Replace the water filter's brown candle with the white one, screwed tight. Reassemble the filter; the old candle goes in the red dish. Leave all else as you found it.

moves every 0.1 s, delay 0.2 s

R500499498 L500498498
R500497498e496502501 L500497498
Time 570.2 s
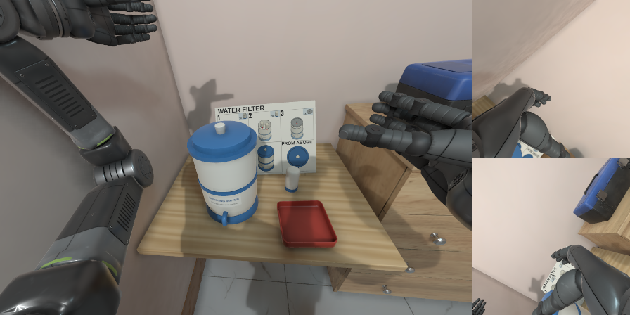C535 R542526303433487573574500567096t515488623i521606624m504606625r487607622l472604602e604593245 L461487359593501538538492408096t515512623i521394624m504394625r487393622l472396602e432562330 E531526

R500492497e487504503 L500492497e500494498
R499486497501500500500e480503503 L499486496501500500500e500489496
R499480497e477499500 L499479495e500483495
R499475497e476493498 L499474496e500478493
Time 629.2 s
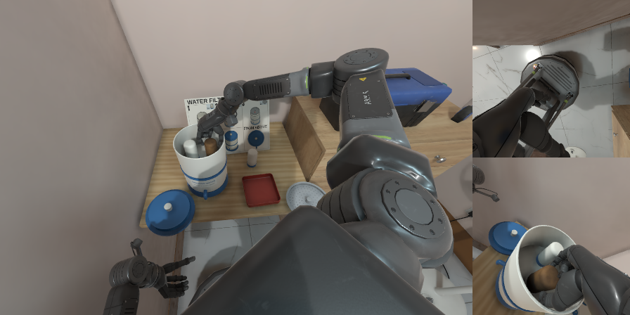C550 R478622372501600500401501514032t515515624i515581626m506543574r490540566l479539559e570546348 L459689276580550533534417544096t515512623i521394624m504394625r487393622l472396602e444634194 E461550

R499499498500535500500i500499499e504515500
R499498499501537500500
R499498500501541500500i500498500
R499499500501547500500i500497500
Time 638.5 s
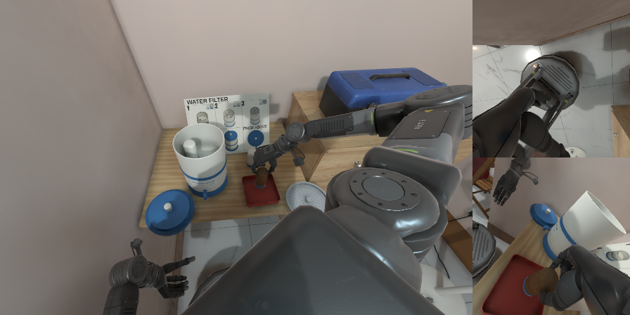C550 R528650358500600500400500497027t515516624i515573625m506545563r490543556l478541551e603556326 L459690276580550533534417544096t515512623i521394624m504394625r487393622l472396602e443634194 E461550

hold
R499510499
R499520499
R500526499
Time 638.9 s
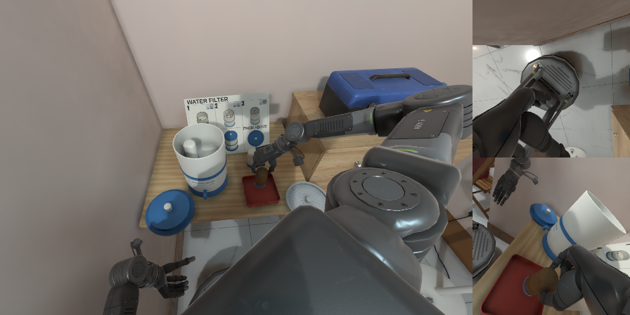C550 R528650358500600500400500497027t515516624i515573625m506545563r490543556l478541551e603556327 L459690276580550533534417544096t515512623i521394624m504394625r487393622l472396602e443634194 E461550

R499522500
R499517500
R499512499
R499507499
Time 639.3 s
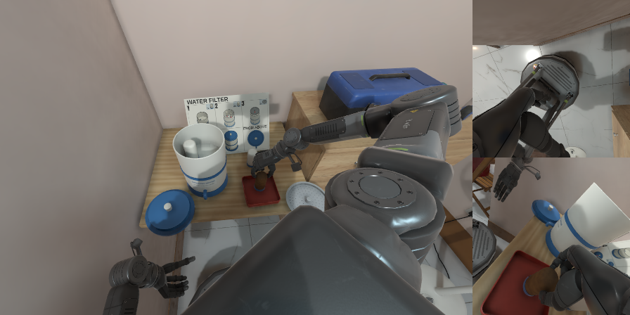C550 R528659358500600500400500497027t515516624i515573625m506545563r490543556l478541551e599559330 L459690276580550533534417544096t515512623i521394624m504394625r487393622l472396602e443634194 E461550

hold
hold
hold
Rt500512498i501488498
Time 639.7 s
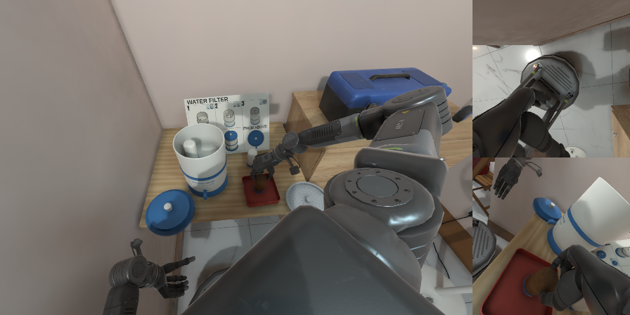C550 R528661358500600500400500497027t515517624i515573625m506545563r490543556l478541551e598560331 L459690276580550533534417544096t515512623i521394624m504394625r487393622l472396602e443634194 E461550

R500499500t500504500i500496500
Rt500499500i500501500
R499497500t500498500
R499492500t500498500i500501500
R499484500t500498500i500502500
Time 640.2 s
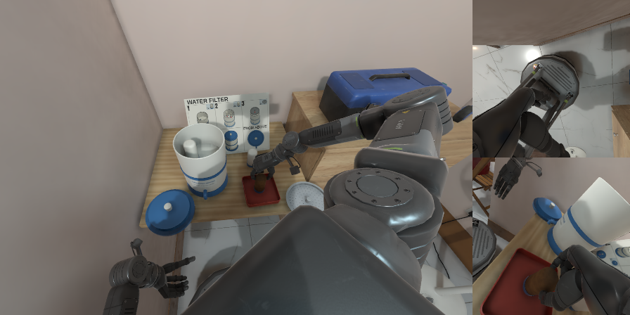C550 R528661358500600500400500497029t515515624i514575625m506545563r490543556l478541551e598560331 L459690276580550533534417544096t515512623i521394624m504394625r487393622l472396602e443634194 E461550

R499476500t500495500i500507500m500499502r500499501l500499501
R498470501t500490500i501513500m500499505r500500503l500499504
R498468507t500490500i501512500m500498507r500500504l500499503
R497470518t500494500m500499507r500499503l501499506
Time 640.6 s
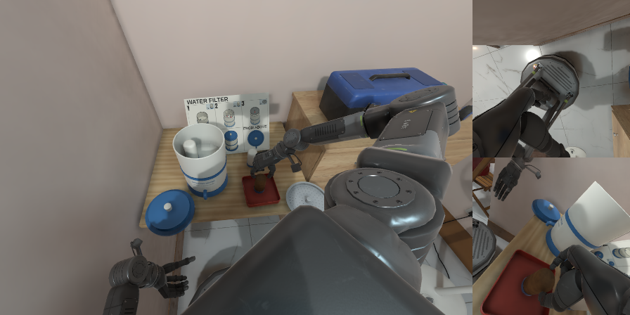C550 R528655358500600500400500497036t515511624i514580625m506545564r490542557l478541552e602557328 L459690276580550533534417544096t515512623i521394624m504394625r487393622l472396602e443634194 E461550

R496484534499501500500m500500506r500497504
R494498548r500498504
R492506557r500499505l500500502e469509530
R491506558m500500501r500500502e465508529
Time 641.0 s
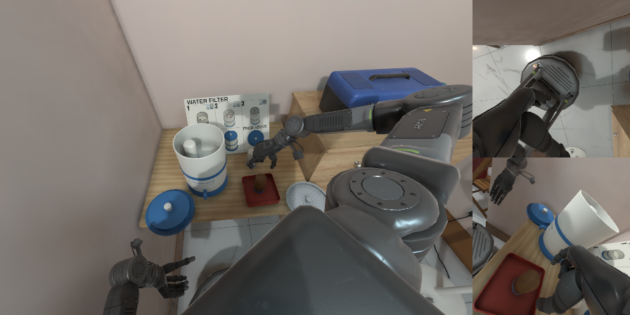C550 R527647369500600500400500498048t515503624i515589625m506543573r490540563l479539558e599557330 L459690277580550533534417544096t515512623i521394624m504394625r487393622l472396602e443634194 E461550

R490498558501501500500r500500502e464508528
R489494552e466508523
R491499539
R494509524
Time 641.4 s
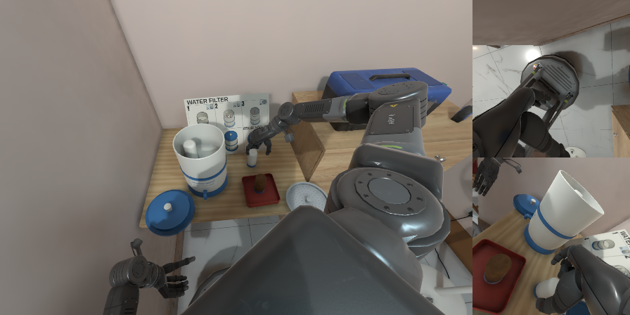C550 R524648387500600499400500498048t515503624i515589625m506543574r490540566l479539560e586561340 L459690276580550533534417544096t515512623i521394624m504394625r487393622l472396602e443634194 E461550

R498512509
hold
R499500500
hold
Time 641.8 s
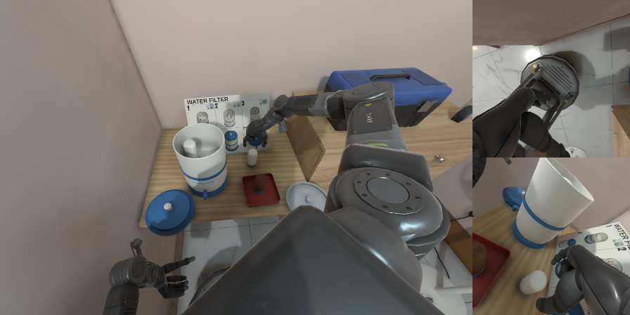C550 R522651396500600499400500499048t515503624i515589625m506543574r490540566l479539560e580563343 L459690276580550533534417544096t515512623i521394624m504394625r487393622l472396602e443634194 E461550

R499499499
hold
hold
R501499499
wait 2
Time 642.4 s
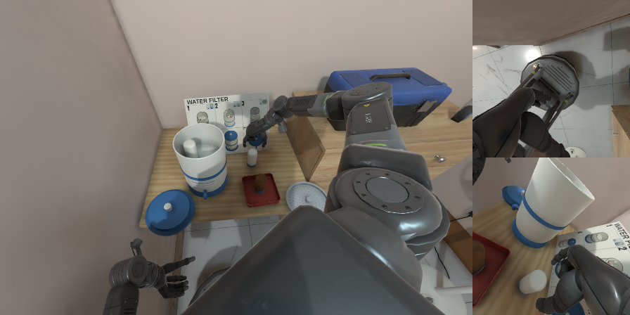C550 R522651396500600500400500499048t515503624i515589625m506543574r490540566l479539560e580563343 L459690276580550533534417544096t515512623i521394624m504394625r487393622l472396602e443634194 E461550

hold
R497509497t500503500i500497500
R495519495t500505500i500495500
R495525495t500505500i500495500
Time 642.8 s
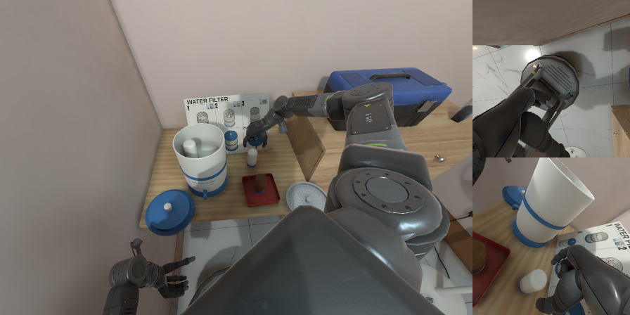C550 R522653396500600500400500499046t515505624i515588625m506543574r490540566l479539560e580564343 L459690276580550533534417544096t515512623i521394624m504394625r487393622l472396602e443634194 E461550

R497521498t500505500i500495500
R499517499t500504500i500495500
R500513499t500504500i500495500e496514500
R500508499t500504500i500495500
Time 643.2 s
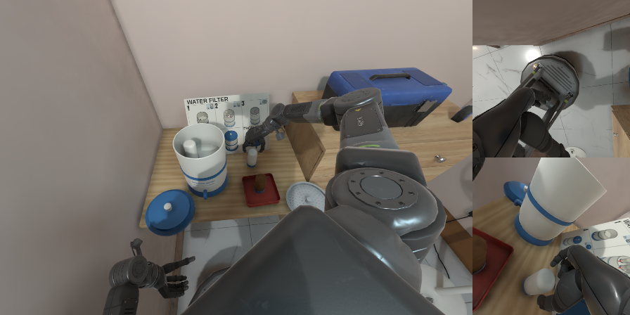C550 R521661395500600500400500499037t515511624i515581625m506543574r490540566l479539560e577568344 L459690276580550533534417544096t515512623i521394624m504394625r487393622l472396602e443634194 E461550

Rt500504500i500495500
Rt500504500i500495500
Rt500504500i500499500
Rt500504500i500501500
